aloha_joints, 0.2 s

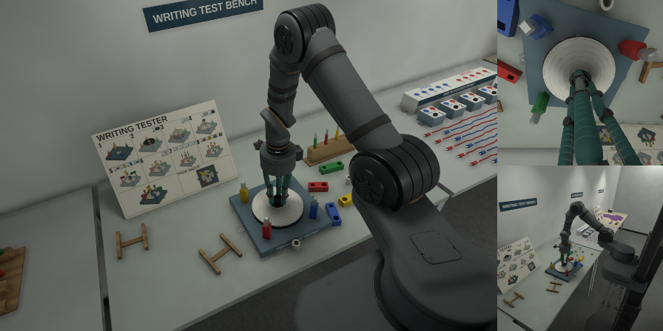R joints 16 -21 50 118 -2 14 126, 535 -12 81, 0 0 -100, -81 58 0, 28. Torso joints 861. Base. Camera -23 296 786, 70 -27 -66, -42 -91 -7
[0.281, -0.374, 0.871, 2.056, -0.040, 0.249, 2.197, 0.22, 0.861, 0.000, 0.000, 0.000]

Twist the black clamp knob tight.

[0.230, -0.300, 0.867, 2.072, -0.034, 0.234, 2.539, 0.30, 0.861, 0.000, 0.000, 0.000]
